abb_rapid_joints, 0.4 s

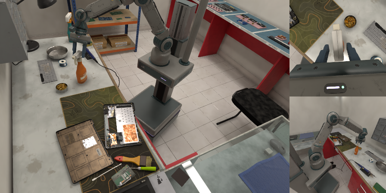R joints 19 29 -20 92 -140 -55 -83, 592 -255 966, 39 18 -90, 43 -90 0, 48. Torso joints 434. Base. Camera 1114 617 1615, -59 -39 -71, -64 76 12
MoveAbsJ [19.4,28.7,-19.9,91.6,-139.9,-54.8,-83.3], vmax, fine, tool0;
g_MoveTo 47.9;
Set_torso [434.2];
Set_base [0.0,0.0,0.0];

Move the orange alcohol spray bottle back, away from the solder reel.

MoveAbsJ [19.8,24.6,-21.6,91.1,-142.4,-59.1,-82.1], vmax, fine, tool0;
g_MoveTo 58.9;
